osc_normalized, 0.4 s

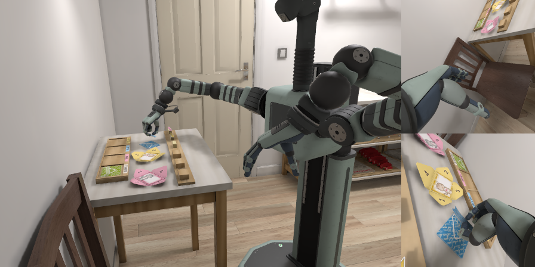R 462 -513 51, 6 2 -100, 97 25 7, 2, tips 14 28 91, 15 49 92, 5 37 59, -8 34 53. L 436 303 203, -1 0 -100, -77 64 1, 81, tips 13 10 103, 18 -89 104, 3 -89 105, -11 -90 102. Base. Camera 821 741 476, -42 -85 -31, -89 45 -3

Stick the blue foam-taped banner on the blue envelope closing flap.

[0.101, -0.104, -0.154, 0.002, 0.007, 0.129, 1.00, 0.000, 0.000, 0.000, 0.000, 0.000, 0.000, 0.000, 0.000, 0.000, 0.000, 0.000, 0.000, 0.000, 0.000, 0.000, 0.000, 0.000, 0.000, -1.00, 0.000, 0.000, 0.000, 0.000, 0.000, 0.000, 0.000, 0.000, 0.000, 0.000, 0.000, 0.000, 0.000, 0.000, 0.000]
